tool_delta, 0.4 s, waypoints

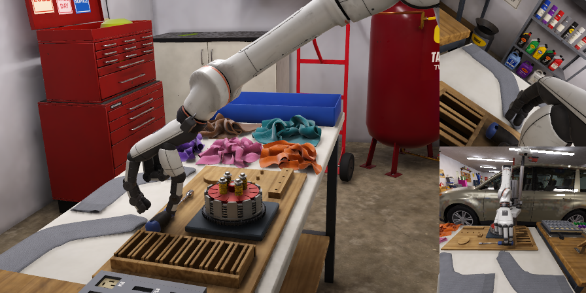R -154 434 970, -2 100 -3, -95 -1 31, 43, tips 22 33 176, 33 98 178, 9 98 178, -14 57 94, -30 55 85. Base. Camera 506, -1 30 95, 100 4 0

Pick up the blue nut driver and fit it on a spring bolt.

R500499504500500500501t500500500i500501500m500501500r500500500l500500500 B500500500
